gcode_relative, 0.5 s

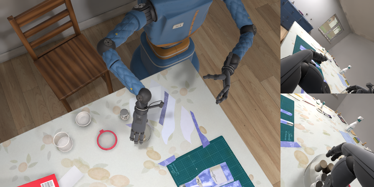R 654 -529 132, 1 -2 -100, 75 -66 2, 96, tips 18 -12 122, 29 101 124, 6 102 125, -17 95 121. L 632 -123 203, -4 -100 0, -100 4 0, 96, tips 17 21 117, 30 -111 121, 6 -116 119, -19 -116 116. Camera 1107 -733 1640, -39 17 -91, 45 90 -2

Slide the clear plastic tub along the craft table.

T1 G91 G1 X4.0 Y-39.2 Z-64.0 A-0.1 B0.0 C0.3 S82.0
T1 M100 (thumb) -1.0 -0.4 0.2
T1 M100 (ring) -0.9 0.9 0.6
T2 G91 G1 X0.0 Y-0.2 Z0.0
